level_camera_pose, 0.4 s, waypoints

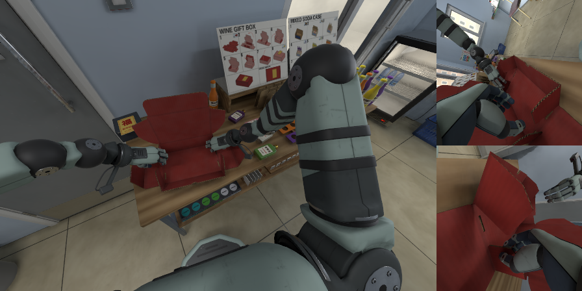R -8 527 404, -14 84 52, -97 0 -26, 3, tips 18 39 102, 22 49 103, 3 62 105, -11 62 102. L -220 446 267, -8 95 30, -95 2 -31, 34, tips 13 -17 104, 18 -63 105, 4 -64 105, -10 -65 102. Base. Camera 1368, 0 79 62, 100 0 0
R498632351486584552403500474003t500500500i500500500m500500500r500500500 L445612317492595530405502469034t500500500i500500500m500500500r500500500 B500500500

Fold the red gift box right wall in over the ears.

R498632351486585552404500474000t503521487i495484492 L439619313492594533403500476036t500502500
